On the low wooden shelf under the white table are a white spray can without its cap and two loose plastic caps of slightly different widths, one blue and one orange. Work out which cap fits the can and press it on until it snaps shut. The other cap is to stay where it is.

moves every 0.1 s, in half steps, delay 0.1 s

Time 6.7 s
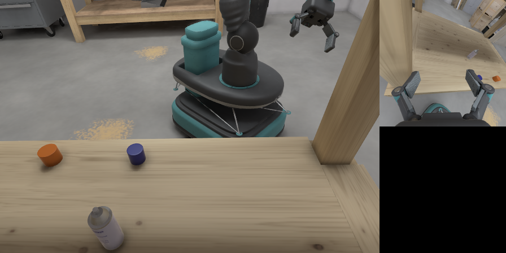C542 R580569404467548418409460513096e529494498

hold
R490504493502502499500
R473510479506504498500
R450516464510506499500
R433522455512508499500
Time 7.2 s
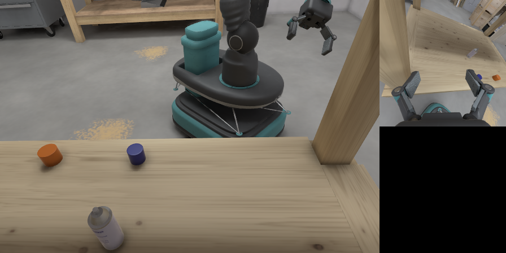C542 R576571401466550420410460514096e530494499

R421530450514508498500
R412534448516508497500
R409536451515506496500
R407538458515506496500
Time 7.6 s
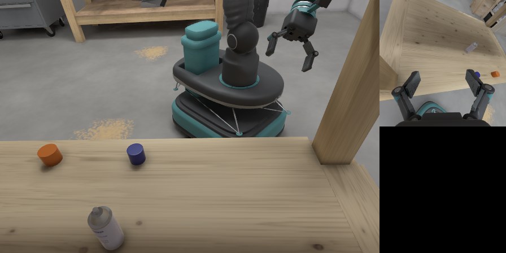C542 R559577390462559429410460514096e538493503

R405540465513504496500
R404542469513504494500
R403544474512502492500
R404548478512500492500
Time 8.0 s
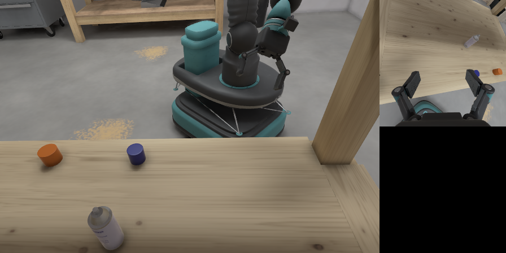C542 R539586382463568436408462513096e548492499

R404550486510500491500
R402550493508500491500
R403550497507500490500
R404552500505498488500
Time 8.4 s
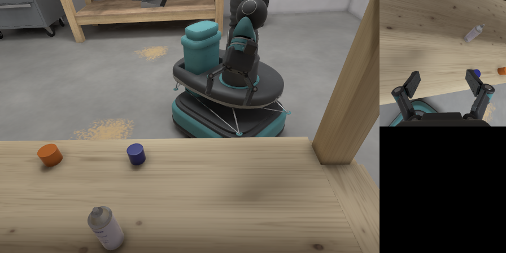C542 R519596379469574441406468510096e552491488

R404552507502498487500
R405552511501498487500
R406552514498498486500
R406552519494498487500
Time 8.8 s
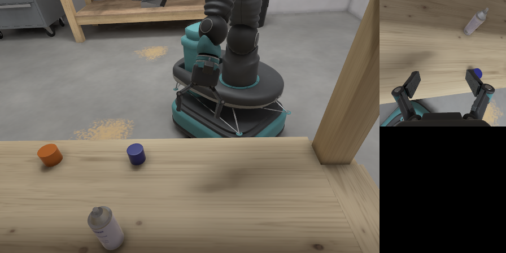C542 R499608380478578442403478507096e546491473

R407552525492498486500
R410552526490498486500
R413552529486500487500
R413554531485500490500
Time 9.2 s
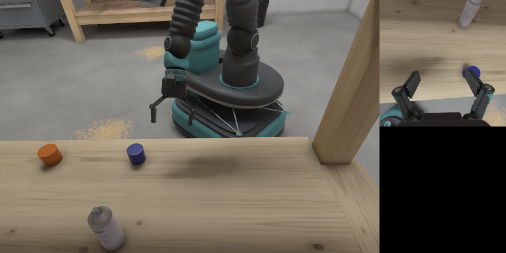C542 R480619385487576437401489507096e530495462

R412554534483500490500
R415554537479500492500
R420550540477500494500
R426546538476500496500
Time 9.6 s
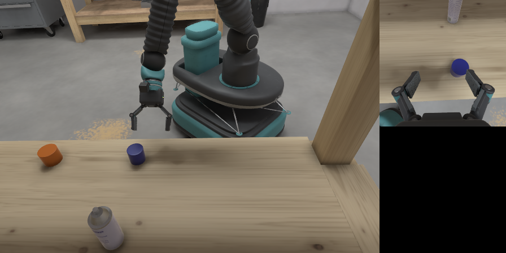C542 R464629392493569428400496507096e507504457

R439540532479500498500
R455530525483502499500
R473518514
hold
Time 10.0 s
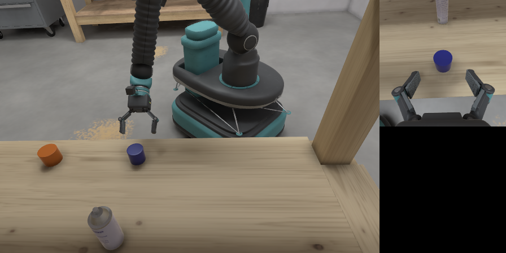C542 R450638399494556418400500507096e488515459

R498502501
R500500500500500500500
hold
R501500498
R504508484
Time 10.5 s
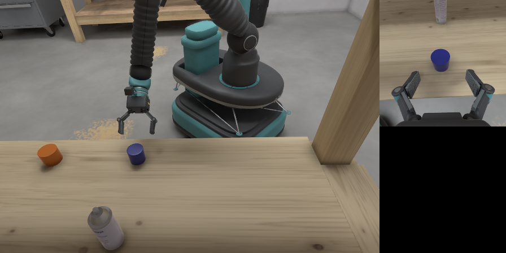C542 R449639399494556417400500508096e487516460

R504518470
R502528456
R500530450
R499528454
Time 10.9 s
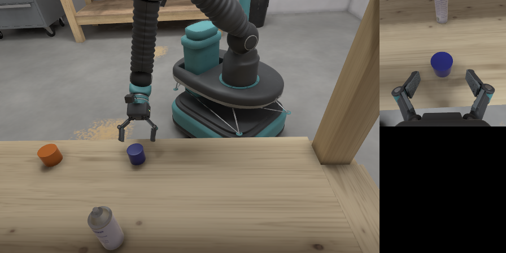C542 R449643392494556418400500508096e485519455

R500524465
R499516475
R499510484
R500504492
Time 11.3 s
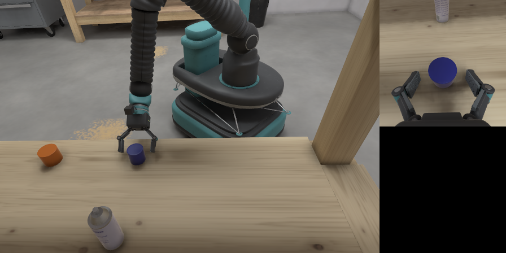C542 R449647385494556418400500508096e483524449

hold
hold
R500500500500500500460
R500500500500500500460
R500500500500500500460
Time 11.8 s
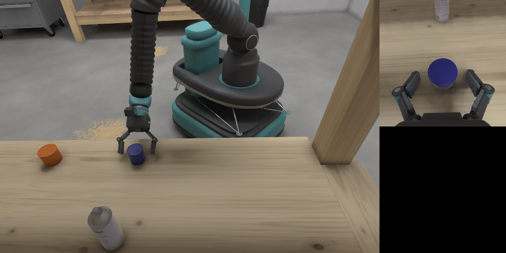C542 R449648384494556418400500508096e483525448

R500498500500500500460
R500498500500500500469
hold
hold
